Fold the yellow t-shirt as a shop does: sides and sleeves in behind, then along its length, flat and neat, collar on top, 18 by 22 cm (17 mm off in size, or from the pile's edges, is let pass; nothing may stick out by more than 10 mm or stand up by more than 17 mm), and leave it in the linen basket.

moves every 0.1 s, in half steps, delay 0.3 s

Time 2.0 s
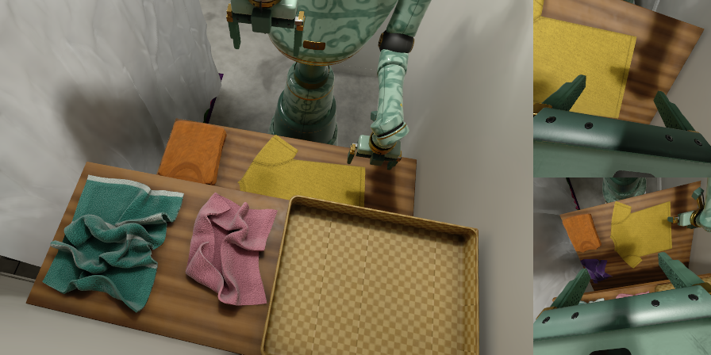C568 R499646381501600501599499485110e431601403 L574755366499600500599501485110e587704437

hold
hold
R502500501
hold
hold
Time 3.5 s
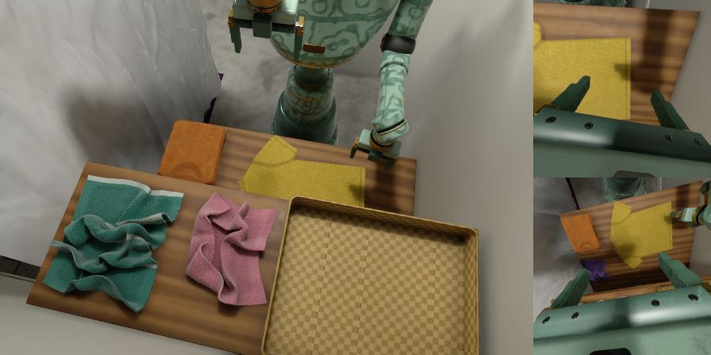C568 R499649381501600501599499485110e431603403 L574755369499600500591500459098e590707439

L502500512500534500500
L502500512500536500496
L503500514500538500500
L503500514502538501496
L503498514502538501500
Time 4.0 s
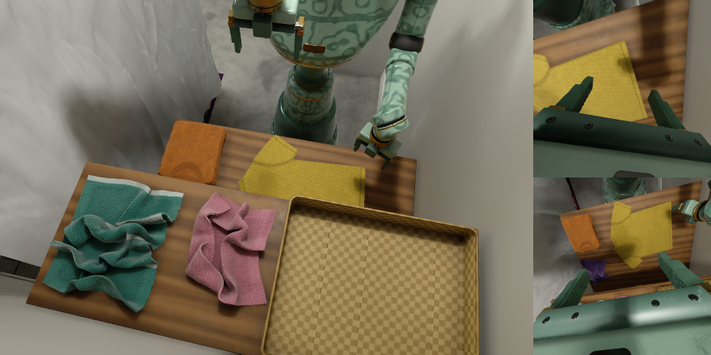C568 R499649381501600501599499485110e431603403 L575755372500600500574500433085e597707441

L503498512500536500495
L503500514500536500500
L503500514500536500496
L503500512500536500500
L503500512500536500496
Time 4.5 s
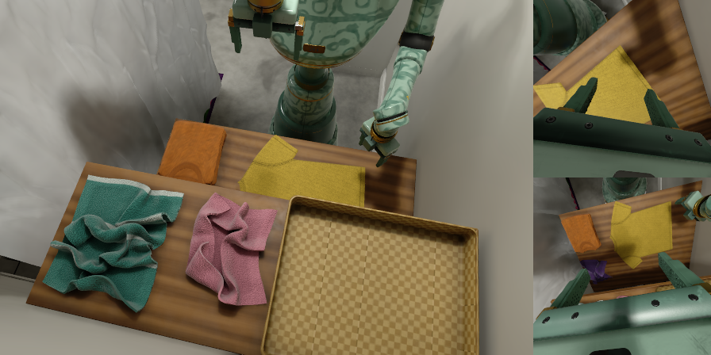C568 R499649381501600501599499485110e431603403 L576755375500600500548500412076e604706442

L503500512500534500500
L502500512500532500497
L500498511500530500500
L502498510500528500497
L502500510500526500500
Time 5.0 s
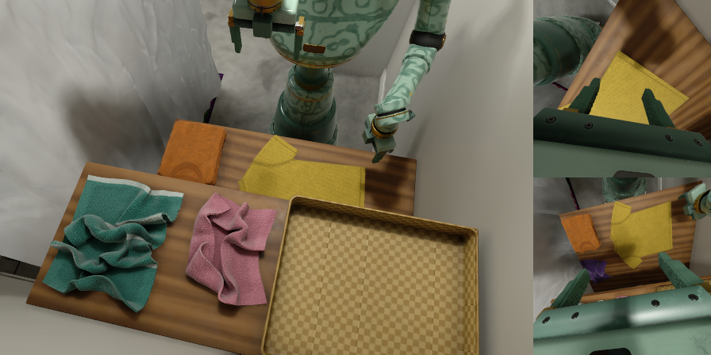C568 R499649381501600501599499485110e431603403 L576755379500600500518500402065e611705442

L502500510500524500500
L500500509500522500500
L501500507502520501500
L502500505502512501500
L501498503500506500497
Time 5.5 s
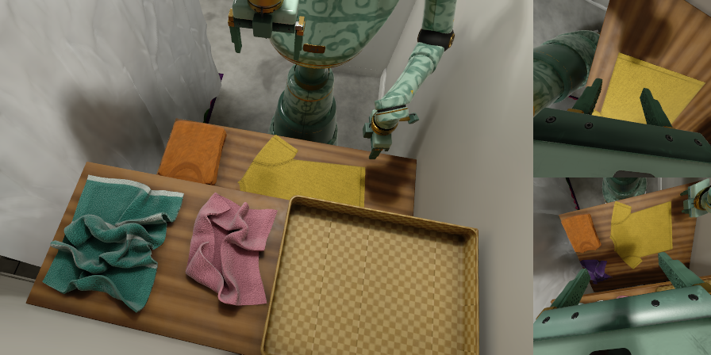C568 R499649381501600501599499485110e431603403 L577755381500600500495500400062e616704442

L500498500500502500497
L500500500500500500500
hold
hold
hold
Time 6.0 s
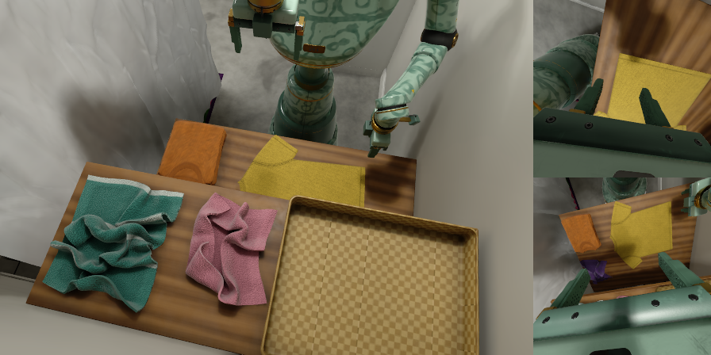C568 R499649381501600501599499485110e431603403 L577755381500600500489500401059e617703442

R500502500 L500502500
R500512500e501504503 L500510500e516508489
R500526500e500514504 L500526500e528518480
R502542501e500526504 L500542500e535526476
R500552500e499536502 L500554500e533528475
R500552500e497540501 L500552500e527530477
R499548502e498540499 L500546500e524530480
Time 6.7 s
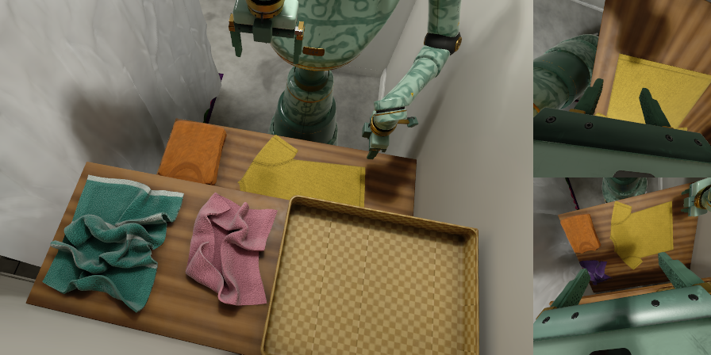C568 R499654381501600501599500485110e431606404 L577760382500600500489500401059e622706438

R506500501e501502498 L502502501
hold
hold
hold
hold
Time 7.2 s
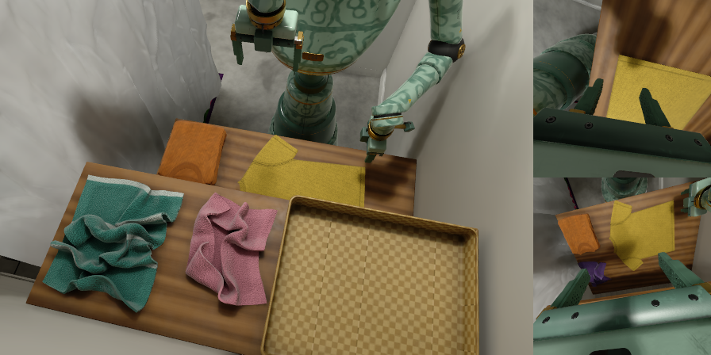C568 R499658381501600501599500485110e430609404 L577765382500600500489500401059e624709437

hold
R500506500
R500514500e501506503 L499498502e501512498
R500522500e501514503 Le503524497
R500528500e501522503 Le504532495
R503532499e500528500 Le503534493
R504498500
